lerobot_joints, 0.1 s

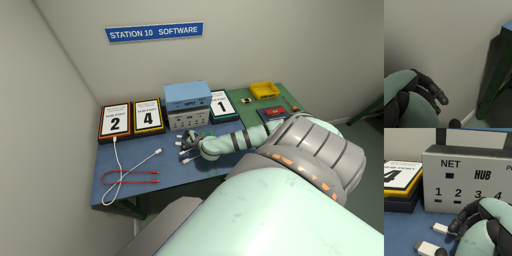R joints 1 62 -49 116 141 59 -48, 369 -305 28, 49 43 -76, 66 -75 0, 15, tips 14 20 91, 14 59 91, 5 36 62. L joints -48 12 -21 131 8 -53 86, 173 172 7, 19 -58 -80, -69 -66 31, 14, tips 14 -21 90, 14 -58 91, 5 -37 62. Torso joints 335. Base. Head -44 51. Camera 65 -54 657, 42 -43 -80, -69 -72 3
{"right_j1.pos": 0.7, "right_j2.pos": 61.8, "right_j3.pos": -48.5, "right_j4.pos": 115.6, "right_j5.pos": 141.4, "right_j6.pos": 59.4, "right_j7.pos": -48.5, "right_grip.pos": 19, "right_thumb_x.pos": 13.7, "right_thumb_y.pos": 20.1, "right_thumb_z.pos": 90.5, "right_index_x.pos": 14.1, "right_index_y.pos": 59.1, "right_index_z.pos": 91.2, "right_middle_x.pos": 4.9, "right_middle_y.pos": 36.5, "right_middle_z.pos": 62.2, "left_j1.pos": -48.2, "left_j2.pos": 12.5, "left_j3.pos": -21.2, "left_j4.pos": 131.1, "left_j5.pos": 8.4, "left_j6.pos": -53.2, "left_j7.pos": 86.3, "left_grip.pos": 17, "left_thumb_x.pos": 14.2, "left_thumb_y.pos": -21.1, "left_thumb_z.pos": 90.5, "left_index_x.pos": 14.1, "left_index_y.pos": -58.2, "left_index_z.pos": 91.2, "left_middle_x.pos": 5.5, "left_middle_y.pos": -36.7, "left_middle_z.pos": 62.0, "t1.pos": 334.9, "forward.pos": 0.0, "left.pos": 0.0, "turn_left.pos": 0.0, "pan.pos": -43.9, "tilt.pos": 51.4}

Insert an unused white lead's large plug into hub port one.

{"right_j1.pos": 2.4, "right_j2.pos": 58.7, "right_j3.pos": -49.5, "right_j4.pos": 112.2, "right_j5.pos": 141.0, "right_j6.pos": 58.9, "right_j7.pos": -49.0, "right_grip.pos": 19, "right_thumb_x.pos": 13.6, "right_thumb_y.pos": 19.3, "right_thumb_z.pos": 90.3, "right_index_x.pos": 14.1, "right_index_y.pos": 59.1, "right_index_z.pos": 91.8, "right_middle_x.pos": 4.9, "right_middle_y.pos": 36.5, "right_middle_z.pos": 62.1, "left_j1.pos": -48.2, "left_j2.pos": 12.5, "left_j3.pos": -21.2, "left_j4.pos": 131.1, "left_j5.pos": 8.3, "left_j6.pos": -53.1, "left_j7.pos": 86.3, "left_grip.pos": 17, "left_thumb_x.pos": 14.2, "left_thumb_y.pos": -20.3, "left_thumb_z.pos": 90.2, "left_index_x.pos": 13.9, "left_index_y.pos": -58.7, "left_index_z.pos": 91.1, "left_middle_x.pos": 4.7, "left_middle_y.pos": -36.8, "left_middle_z.pos": 62.7, "t1.pos": 334.9, "forward.pos": -0.1, "left.pos": 0.0, "turn_left.pos": 0.0, "pan.pos": -43.7, "tilt.pos": 51.4}
